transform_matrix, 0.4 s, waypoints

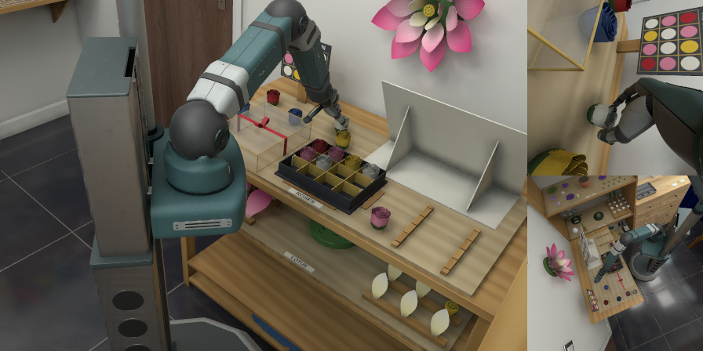R 540 539 58, 66 1 -75, -1 100 0, 36, tips 15 12 124, 15 81 126, 6 43 74. Base. Camera 38 -822 859, 15 79 -59, 99 -15 5
matrix: -0.753 -0.014 0.658 0.540 -0.008 1.000 0.012 0.539 -0.658 0.004 -0.753 0.058; gripper: 0.036; thumb: 0.015 0.012 0.124; index: 0.015 0.081 0.126; middle: 0.006 0.043 0.074
base: 0.000 0.000 0.000

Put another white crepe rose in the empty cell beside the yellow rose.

matrix: -0.753 -0.015 0.658 0.539 -0.008 1.000 0.012 0.538 -0.658 0.004 -0.753 0.057; gripper: 0.028; thumb: 0.015 0.017 0.124; index: 0.015 0.076 0.126
